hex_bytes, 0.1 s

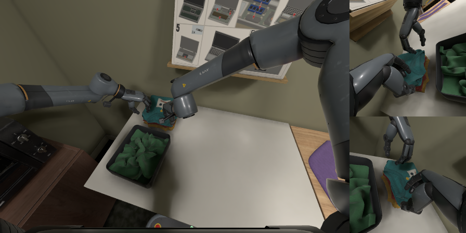R -26 496 420, -3 100 7, -40 -8 91, 34, tips 17 21 123, 26 72 124, 6 72 125, -15 72 121. L -167 487 469, 13 99 3, -95 13 -27, 34, tips 17 -22 123, 26 -72 124, 6 -72 124, -15 -72 121. Base. Head 0 49. Camera 588, 0 75 66, 100 0 0

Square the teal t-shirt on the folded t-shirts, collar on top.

8048037C6800800800A388008008008008008008008008008008008008007F87B87F37F77E3A4F800800800800800800800800800800800800800800800800800
